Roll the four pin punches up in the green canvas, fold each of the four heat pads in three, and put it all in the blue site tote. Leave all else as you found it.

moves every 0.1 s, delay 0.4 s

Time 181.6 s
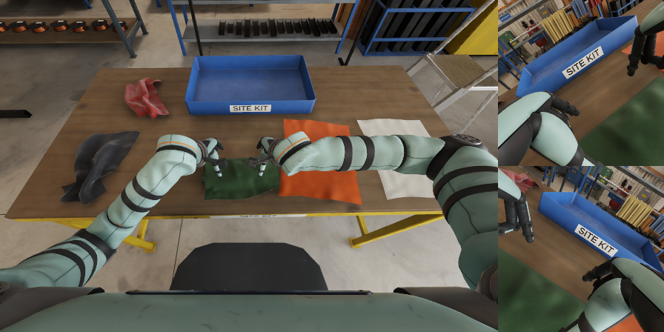C559 R507618327473596500499500600060t513490603i513588604m505536563e594573297 L478618327527596500501500400059t512510603i513413604m505463563e413611265 E500555

Rt500506500i501492498m500500498 Lt500495499i500504500m500500499
Rt500501498i500498496m500501500 Lt500500499i500500498
Rt500501499i501498498m500501500 Lt500498499i500500499
Rt500507499i501494499m500500499 Lt500491497i501509496m500500498
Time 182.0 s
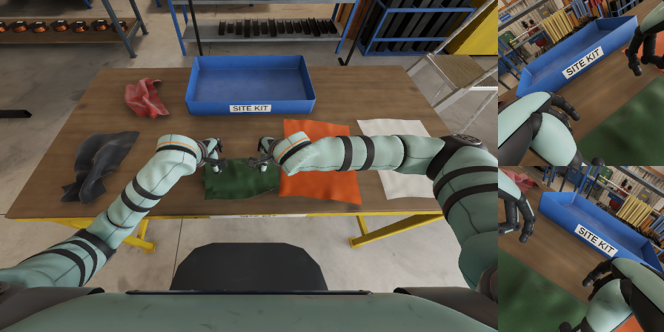C559 R507618327473596500499500600034t513507594i512572596m505536562e594573297 L478618327527596500501500400035t513494595i513427597m505463563e413611265 E500555

Rt500498498i500501498m500500501 Lt500502499i500500498m500500501
Rt500501499i500499499m500499500 Lt500500499i500501499m500500501
Rt500505498i500495498m500500498 Lt499504499i499497499
Rt500499499i500501499m500500501 Lt500501499
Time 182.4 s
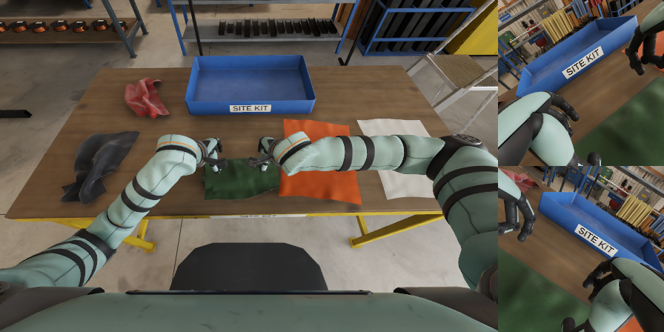C559 R507618327473596500499500600030t513510593i513568594m505537562e594573297 L478618327527596500501500400031t513490593i513430594m505463562e413611265 E500555

Ri500503499m500500501
Rt500495499
hold
Rt500499499
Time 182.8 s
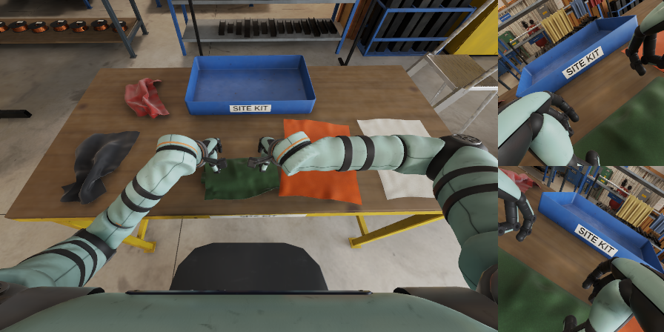C559 R507618327473596500499500600024t513514592i513564593m505537561e594573297 L478618327527596500501500400029t513490591i513432592m505463562e413611265 E500555

hold
hold
hold
hold
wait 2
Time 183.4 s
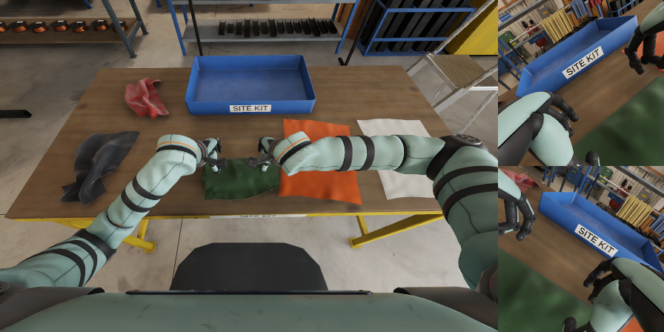C559 R507618327473596500499500600030t513510591i513569592m505536562e594573297 L478618327527596500501500400029t513490591i513432592m505463562e413611265 E500555

hold
Rt501495504i499505504 Lt500505504i500495504
hold
hold
Rt499498502i500501501
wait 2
Rt499496505i500505506 Lt500504505i500495506
Rt500496505
hold
Rt500499502 Lt500501502
